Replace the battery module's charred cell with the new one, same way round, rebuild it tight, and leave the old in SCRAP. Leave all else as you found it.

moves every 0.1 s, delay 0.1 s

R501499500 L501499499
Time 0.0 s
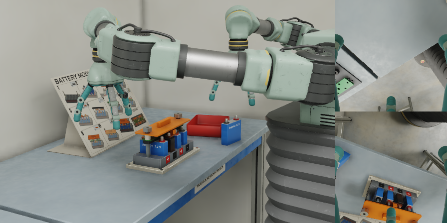C513 R554580629500600500439500421142t500418647i571541647m429541647e609536669 L459577562500600500561500579142t500582647i571459647m429459647e485529497

hold
hold
L502498500
L502498500
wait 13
R500499500500501500500t500501500i499500500m501500500 L503499501500501500500t500499500i499501500m501501500
R489499507500504500500t500509500i492496500m508496500 L510499509500506500500t500491500i492505500m508505500
R476499515500509500500t500512500i490494500m510494500 L519500520500514500500t500488500i490506500m510506500
R460500524500514501500t500511500i491494500m509494500 L530501533500522501500t500489500i490505500m510505500
R450501531500518501500t500507499i491495499m509495499 L538501542500528501500t500492500i490505500m510505500
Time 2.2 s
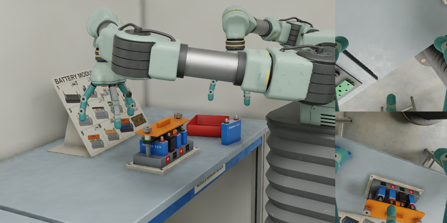C513 R548580632500600500434500425127t500429647i562536647m438536647e606535668 L463578566500600500569500573127t500572647i562464647m438464647e485528501

R445501534501519500500t500506500i491495500m509495500 L544501547500532500500t500494500i490506500m510505500
R446500534501519500500t500505500i491495500m509495500 L545501549500533500500t500495500i491506500m509506500
R454500527501516501500t500506500i490494500m510494500 L546502549500534500500t500495500i491506500m509506500
R466501520501513501500t500507500i490494500m510494500 L546502548500533500500t500493500i490506500m510506500e511500548
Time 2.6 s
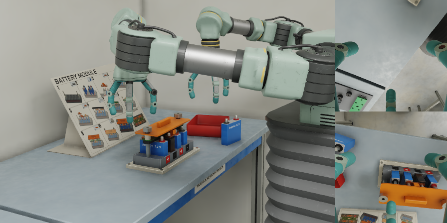C513 R529581644501600499418500442105t500436647i551530647m449530647e594534662 L478579583500600500591501541104t500563647i551471647m449471647e487527516

R482500511t500508500i490494500m510494500 L544502546500532500500t500492500i490505500m510506500e512504547
R493499504t500508500i490494500m510494500 L542503543500530499500t500491500i490506500m510506500e514503546
Rt500508500i490494500m510494500 L534503536501525499500t500491500i490506500m510506500e513503539
Rt500508500i490494500m510494500 L526504527501519500500t500492500i490506500m511506500
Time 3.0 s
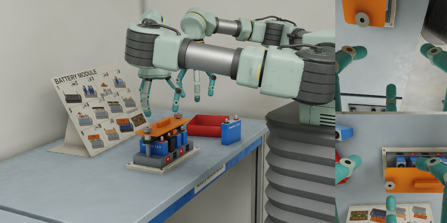C513 R522581649500600500414500449080t500446647i539522647m461522647e591533659 L493580600500600499600500502079t500553647i539478647m461478647e491527531

R501499499t500509500i489494500m511494500 L514503514501511500500t500492500i489506500m511506500
Rt500512500i489494500m511494500 Lt500488500i489506500m511506500
Rt500512500i495497500m505497500 L501499499t500488500i495503500m505503500
Rt500512500i496497500m504497500 Lt500487500i496502500m504502500
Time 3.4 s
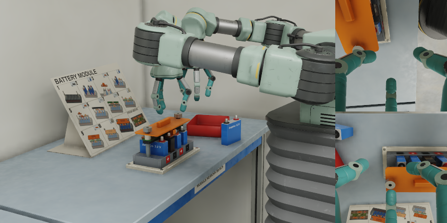C513 R522581649500600500414500449052t500459647i526515647m474515647e591534659 L498581606500600500599500489051t500541647i526485647m474485647e493527535

Rt500512500 Lt500494499i498501499m502501499
Rt500508497i486492495m514492495 Lt500491497i486508495m514508495
Rt500503500i499500500m501500500 Lt500496500i499501500m501501500
R502498498t500501501 L502498499t500493498i493504497m507504497
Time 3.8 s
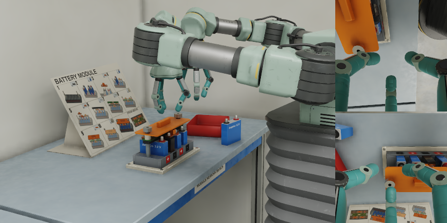C513 R522581649500600500414500449030t500472645i518510645m482510645e591534660 L498581605500600500599500489030t500528645i518490645m482490645e493527535

Rt500501501 L502498498t500485495i485509492m515508492
Lt500500501i504497502m495497502
L501498498
Li512493505m488493505
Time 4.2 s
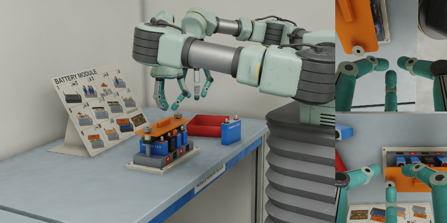C513 R522581648500600500414500449038t500473646i523514647m477514647e591534660 L498581605500600500599500489021t500522645i515491644m485491644e493527535

hold
hold
B503501500
B512503499
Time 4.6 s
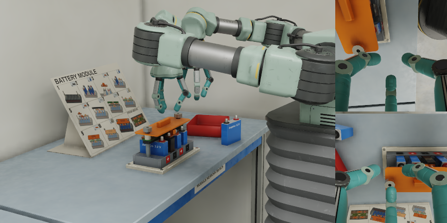C513 R522581649500600500414500449038t500473646i523514647m477514647e590534660 L498581605500600500599500489037t500527647i523487647m477486647e492527535

B523506498
B533508498
B536508498
B533507498
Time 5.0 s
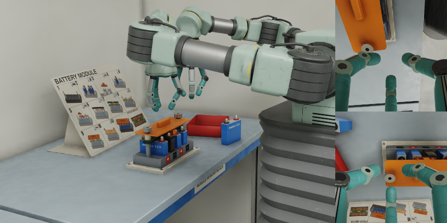C513 R514581653500600500414500450038t500473646i523514647m477514647e580534664 L490581610500600500599500488037t500527647i523487647m477486647e482527541

B524506498
hold
R509493495
hold
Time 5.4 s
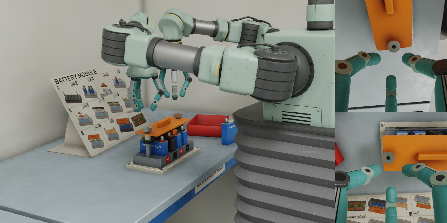C513 R505582657501600500413501450038t500473646i523514647m477514647e576533668 L480582614501600500599499488038t500527647i523487647m477486647e476527543

hold
hold
hold
hold
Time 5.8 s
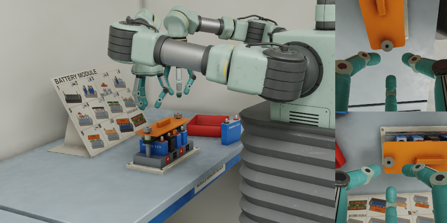C513 R507580657500600500413500450038t500473646i523514647m477514647e575534667 L483581613500600500599500488038t500527647i523487647m477486647e476527543

hold
hold
hold
hold
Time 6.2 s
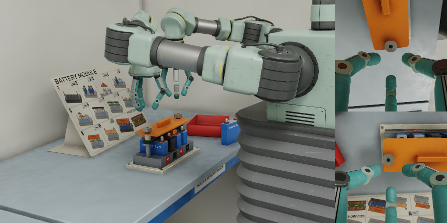C513 R506581657500600500413500450038t500473646i523514647m477514647e575533667 L482581614500600500599500488038t500527647i523487647m477486647e476527543

hold
R500502501500511500500 L500502501500511500500
R501505501500523500500 L501505501500523500500
R502506502500532500500 L502506502500532500500
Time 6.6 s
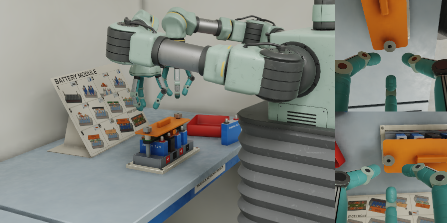C513 R506581657500600500410500456038t500473646i523514647m477514647e575535667 L482581614500600500598500481038t500527647i523487647m477486647e476527544

R503507502500534500500 L502507502500533500500
R502511502500530500500 L501510502500530500500
R502516501500525500500 L501515501500525500500
R501523500500515500500 L501523500500516500500
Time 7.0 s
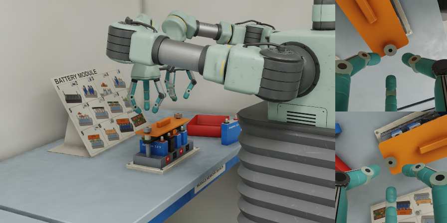C513 R507586658500600500400500498038t500473646i523514647m477514647e575539668 L482586615500600500581500442038t500527647i523487647m477486647e477527545

R501527499 L501528499
R501528499 L501528499
R501525499 L501525498
R501519499 L501520498
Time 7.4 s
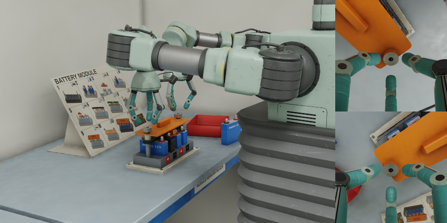C513 R507595658500600500400500504038t500473646i523514647m477514647e576547668 L482595615500600500577500437038t500527647i523487647m477486647e476533545

R501514499 L501514498
R501507499 L501507499
R501503499 L501502499
hold
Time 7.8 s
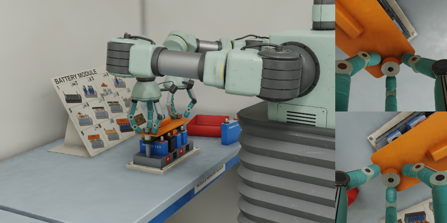C513 R507600658500600500400500504038t500473646i523514647m477514647e576549668 L482600615500600500578500437038t500527647i523487647m477486647e476536545

hold
hold
Rt500508500i492495500m508495500 Lt500491500i493504500m507504500
Rt500504500i497498499m503498499 Lt500497499i497502499m503502499
Rt500508497i488493495m512493495 Lt500491497i488507495m512507495
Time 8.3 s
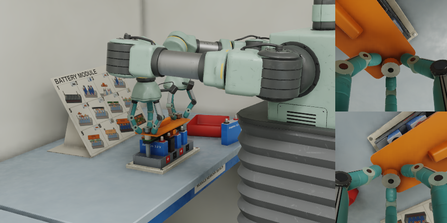C513 R507600658500600500400500504029t500478646i519511647m481511647e576550668 L482600615500600500578500437028t500522647i519489647m481489647e476536545

Rt500505500i495497500m505497500 Lt500484493i479512489m521512489
Rt500503501i502501501m500500501 Lt500479490i475514484m525515484
Rt500504498i493496497m506497497 Lt500482491m524513485
Rt500513493i482490489m517490489
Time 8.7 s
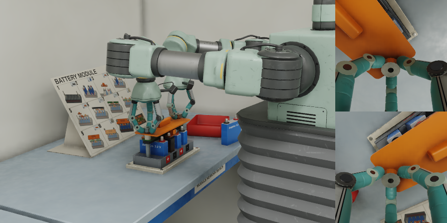C513 R507600658500600500400500504024t500480647i518510646m483510646e576549668 L482600615500600500578500437020t500518645i516491645m484491645e476536545

Rt500516491i478487486m521488486 Li476514485
Rt500511494i484490490m516491491
Ri485490491 L501498499
Rm515491492
hold
R501498499500488500500 L501498499500487500500e501506503
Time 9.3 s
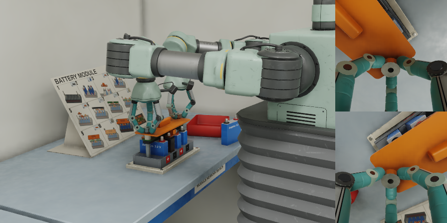C513 R507600658500600500400500504021t500481645i516510645m485509645e576550668 L482600615500600500578500437020t500518645i516491645m484491645e476536545

R501498499500466500500 L501498499500465500500
R501498499500446500500 L501498499500445500500
R502498499500436500500e499491499 L501498499500436500500e501515502
R502498499500434500500 L501498499500434500500m523512486
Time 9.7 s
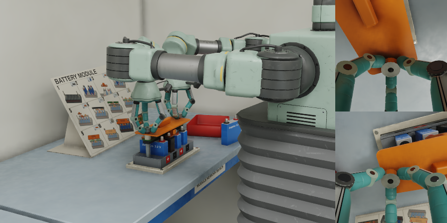C513 R507600658500600500413500452021t500481645i516510645m484509645e576546668 L482600615500600500599500487020t500518645i516491645m485491645e475539545

R501498499500433500500t500514494i483488490m518490490 L501498499500434500500
R501498500500433500500t500516492i481487487m520489487 L501498499500434501500
R501498500500433500500t500518491i478486485m522487485 L500498499500433501500e502516504
R501498500500434500500 L500498499500433500500
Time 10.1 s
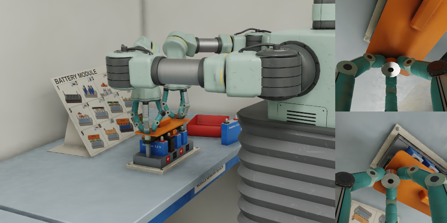C513 R507600658500600500477500403021t500481645i516510645m485509645e577542669 L483600615500600500577500564020t500518645i517491645m485491645e475544545

R501498500500434500500t500517491 L500498499500433500500
R501498500500434500500i478485485 L500498499500434500500
R501498500500433500500 L500498499500434500500
R501498500500433500500 L500498499500433500500
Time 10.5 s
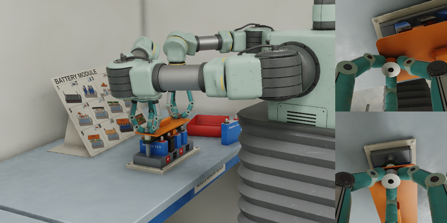C513 R507600658500600500556500417020t500481645i515510645m485509645e577538669 L483600615500600500505500600020t500518645i516491645m484491645e476550545

R500498500500433500500 L500498499499433500500e503507504
R500498500500434500500 L500498499499433500500
R500497500500434500500 L500498498500434500500e501500503
R500498499500434500500 L500498498500434500500e501501503
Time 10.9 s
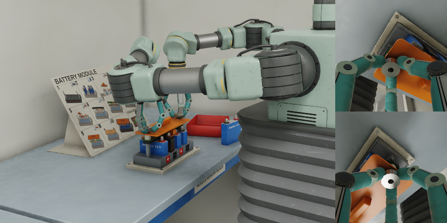C513 R507600658500600500599500485020t500481645i515510645m485509645e577534668 L482600615500600500429500571020t500518645i516491645m484491645e476552546

R500498499500433500500 L500498498500434500500e500497501
R500497499500433501500 L501498498500433500500i476512485m524511485e501500503
R500497499500433500500 L501498498500433500500e500497501
R500498499500434500500 L501498498500433500500
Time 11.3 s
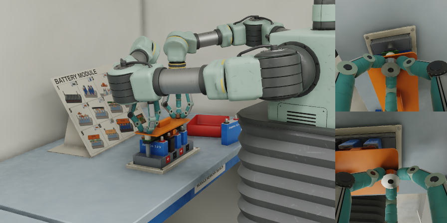C513 R507600658500600500578500563020t500481645i515510645m485509645e577531668 L482600615500600500400500496020t500518645i516491645m484491645e476552545

R500498499500434500500 L501498498500434500500e502502504
R500497499500433500500 L501498498500434500500e502501504
R500497498500433500500i480485486 L501498498500434500500e501497503
R501498498500433500500 L501498498500433500500
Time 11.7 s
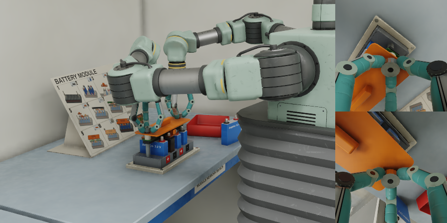C513 R507600658500600500506500600020t500481645i515509645m485509645e576528667 L482600615500600500435500424020t500518645i516491645m485491645e476552546

R501498498500434500500 L501498499500433500500
R501497498500446500500 L501498499500446500500
R501497498500468500500 L501498499500468500500
Rt500515492i482487488m518488488 Li475512484
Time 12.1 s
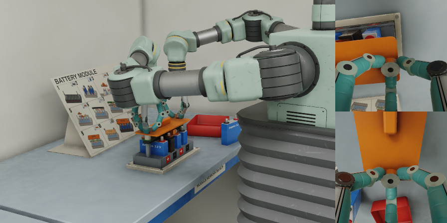C513 R507600658500600500441500581020t500481645i516509645m485509645e576526667 L482600615500600500499500400020t500518645i516491645m485491645e477554546

Rt500516492i480486487m520487487
Rt500518491i479485486m521486486
R501498498500500500500
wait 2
Rt500509496i489492494m511493494 Lt500491496i486507493m513506494
Rt500499500i499500500m501500500 Lt500499500i499500500m501500500
Rt500499500i501501500m499501500 Lt500501500i501499500m499499500
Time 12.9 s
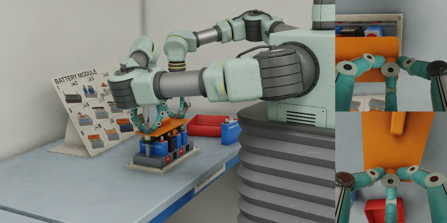C513 R507600658500600500441500580021t500481645i516509645m485509645e576526667 L482600615500600500499500400021t500518645i517491645m484491645e477555546

Rt500498500i502501500m498501500 Lt500502500i502499500m498499500
Rt500497500i503501500m498501500 Lt500503499i502498499m497498499
Rt500497500 Lt500503500i502498500
Rt500499500 Lt500502500i502499500m498499500
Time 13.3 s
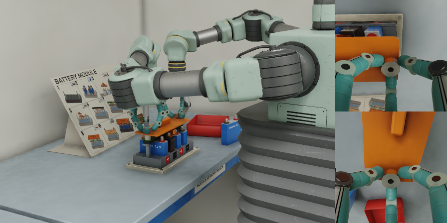C513 R507600658500600500441500580028t500477645i519511646m482511646e576526667 L482600615500600500499500400027t500522645i519489645m481489645e477554546

Rt500499500i502501500m498501500 Lt500503501i503499501m497499501
Rt500498500i503501500m497502500 Lt500503501i503499501m497498501
Rt500497501i503502501m496502501 Lt500503501i502498501
Lm498499501
Li501499500
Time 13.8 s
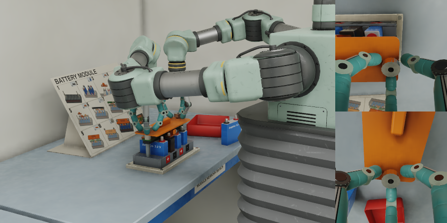C513 R507600658500600500441500580035t500474646i522513646m478513646e576526667 L482600615500600500499500400035t500526646i522487646m478487646e477555546

R501498499500512500500 L501499499500512500500t500501500
R501498499500534500500m499500500 L501499499500534500500
R501498499500554500500t500499500 L501498499500554500500
R501499499500564500500 L501498499501564500500
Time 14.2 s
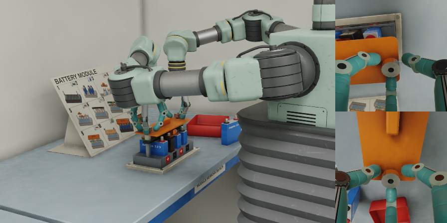C513 R507600658500600500461500592037t500474646i523513647m477513647e576527667 L482600615500600500476500403037t500527646i523486646m477487647e477552546

R501499499500566500500i501500500 L501498499501566500500
R501499499501567500500 L501499498500566500500
R502499499501567500500 L501498499500566500500
R501498499500567500500 L501499499500566500500
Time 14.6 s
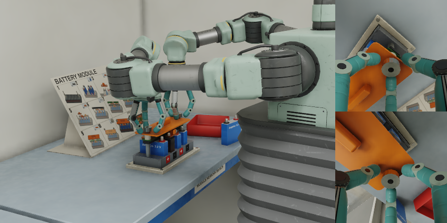C513 R507600658500600500541500591038t500473646i523513647m477513647e576529667 L482600615500600500412500452037t500527646i523486646m477487647e476546545

R501499499500566501500e498512501 L500499499500567500500
R501498499500566501500 L500499498500567500500
R502499499501566500500 L501498498500566500500
R501498499500567500500 L501498499500566500500
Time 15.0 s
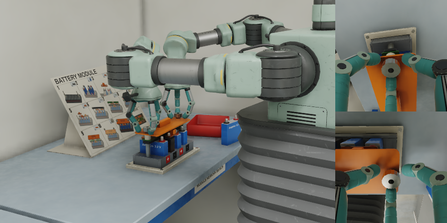C513 R507600658500600500595500531038t500473646i524513647m477513647e577532668 L482600615500600500405500532037t500527646i523486646m477487647e475541545

R501499498500567500500 L501498499500566500500
R501499498500567500500 L501498499500567500500
R501499499500566500500 L501498499500566500500
R501499499500566500500 L501499499501567500500
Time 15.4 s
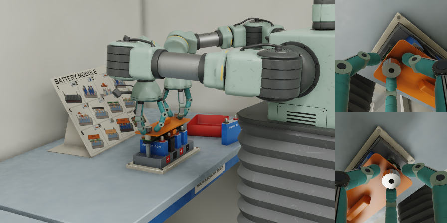C513 R507600658500600500587500451038t500473646i524513647m477513647e577535668 L482600615500600500460500592037t500527646i523486646m477487647e476535545

R501499499500566500500e496515499 L501499499501566500500
R501498499500567500500 L501499499500567500500
R501499498500567500500 L501498499500566500500
R501499499501567500500 L500498499500566500500e502496503
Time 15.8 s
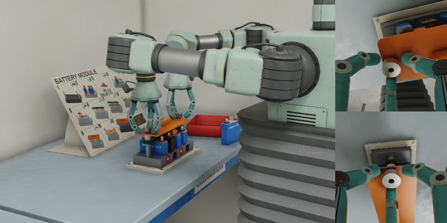C513 R507600658500600500522500403038t500473646i524513647m477513647e577540669 L482600615500600500540500591037t500527646i523486646m477487647e476532545

R501499498500566500500 L501499498500566500500
R500498498500566500500 L501499499500567500500
R501499498500566500500 L501499499500567500500
R501499499500566500500 L501498499500566500500
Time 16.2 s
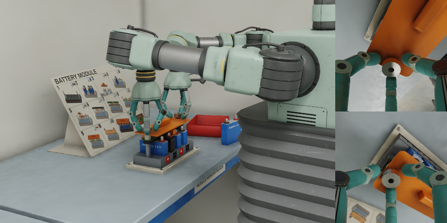C513 R507600658500600500443500418038t500473646i524513647m477513647e577544669 L482600615500600500595500532037t500527646i523486646m477487647e477529546

R501499499500566500500 L501499499500566500500
R501499499500566500500 L501499499500566500500
R501499499500554500500 L500498499500554500500
R501499499500532500500 L500498498500532500500
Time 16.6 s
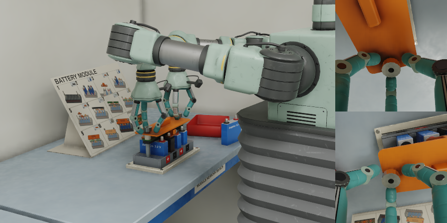C513 R507600658500600500401500485038t500473646i524513647m477513647e577548668 L482600615500600500588500453037t500527646i523486646m477487647e477526546

R501498499500512500500
hold
L501499499500500500500
hold
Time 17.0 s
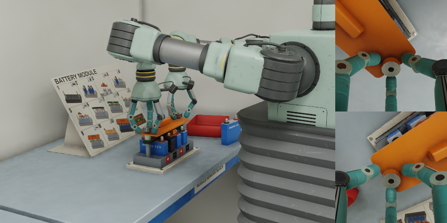C513 R507600658500600500400500504038t500473646i524513647m477513647e576548668 L482600615500600500578500437037t500527646i523486646m477487647e478526546

Rt500508500i492496500m507496500 Lt500492500i493504500m507504500
Rt500511500i490495500m510495500 Lt500497500i499501500m502501499
Rt500504500i498499499m502499499 Lt500494498i492505497m509505496
Rt500504498i493496497m507496497 Lt500495500i496502500m504503500
Rt500509495i486492492m513492493 Lt500496501i497501501m502501501
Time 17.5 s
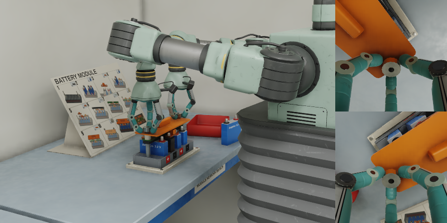C513 R507600658500600500400500504026t500480647i518511647m482510646e576548668 L482600615500600500578500437025t500521646i518490645m483490645e478526546

Rt500510495i485491492m514492493 Lt500499500i499500500m501500500
Ri486492493 Lt500493496i491505495m509505495
Lt500487493i484510490m516509490
Lt500486493i483510490m517510490
